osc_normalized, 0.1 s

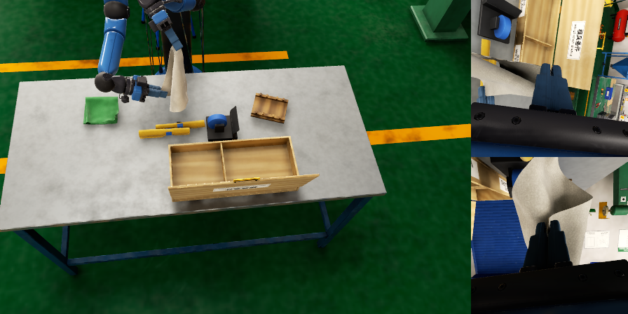R 539 -101 1029, 5 93 -37, -99 0 -14, 6. L 522 -31 1261, 65 44 -62, 71 -6 70, 2. Base. Camera 1534 -88 2312, -46 15 -88, 18 98 8

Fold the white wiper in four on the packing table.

[0.000, 0.000, 0.000, 0.000, 0.000, 0.000, 1.00, 0.000, 0.000, 0.000, 0.000, 0.000, 0.000, 1.00, 0.000, 0.000, 0.000]
